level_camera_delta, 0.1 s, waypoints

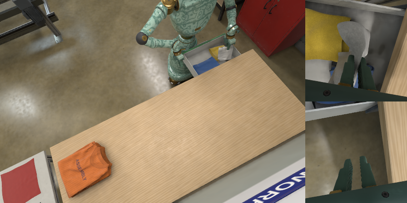R 129 1332 848, 26 89 -37, 39 -45 -81, 16. L 565 1368 1027, 10 97 -20, 32 -22 -92, 9. Base. Camera 2189, -9 93 36, 100 9 0

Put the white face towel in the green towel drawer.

R501501500500499500500 L497504506500500499496 B500500500
